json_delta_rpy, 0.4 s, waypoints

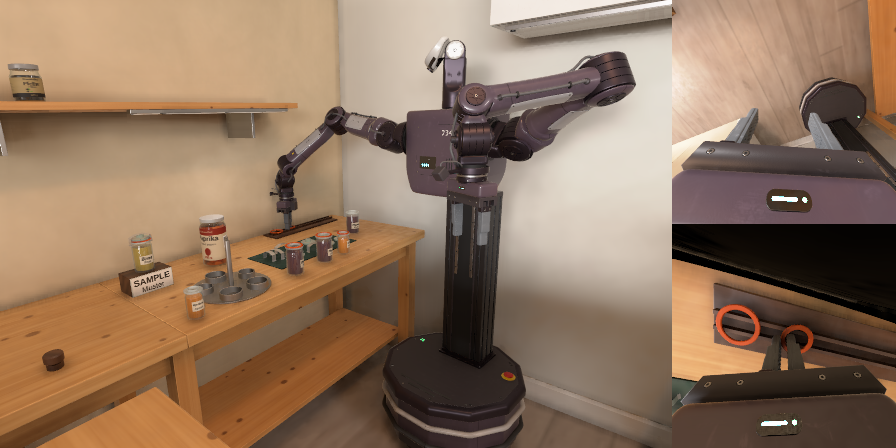R 194 -727 30, 0 0 -100, -90 -43 0, 8. L 447 287 233, -1 0 -100, -38 -93 0, 73. Base. Camera 1263 727 494, -66 -71 -25, -72 69 -3

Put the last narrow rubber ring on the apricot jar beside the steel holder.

{"right": {"position": {"x": 12.0, "y": 18.9, "z": 27.6}, "rotation": {"roll": 0.0, "pitch": -0.2, "yaw": 0.5}, "grip": 0.00}, "left": {"position": {"x": 0.1, "y": 0.0, "z": 0.0}, "rotation": {"roll": -0.1, "pitch": 0.0, "yaw": 0.0}}, "base": {"forward": 0.4, "left": 0.2, "turn_left": 0.0}}
